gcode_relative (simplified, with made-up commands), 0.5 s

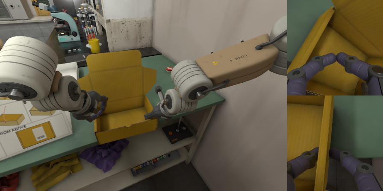R 496 -152 41, 57 7 -82, 13 -99 0, 6, tips 0 -26 145, 0 -3 145. L 493 64 116, 57 -18 -80, 53 -67 53, 0, tips 0 9 144, 0 -6 144. Base. Head -12 38. Camera 120 -18 462, 77 -16 -62, -21 -98 0

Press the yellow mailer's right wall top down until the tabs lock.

T1 G91 G1 X0.0 Y0.0 Z0.0 A-0.1 B0.0 C-0.1 S0.0
T2 G91 G1 X15.4 Y-50.6 Z3.3 A-25.2 B19.6 C18.6 S0.0
T2 M100 (thumb) 0.0 4.5 3.0
T2 M100 (index) 0.0 -7.4 4.6
